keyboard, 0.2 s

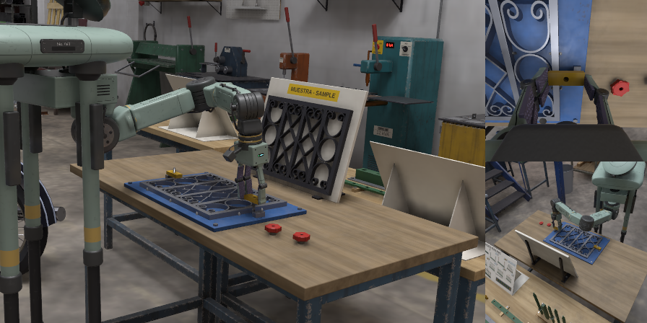R 48 450 1615, 10 99 8, 61 0 -80, 61. Base. Camera 1359, 1 22 98, 100 -4 0

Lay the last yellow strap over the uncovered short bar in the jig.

> f5 x10
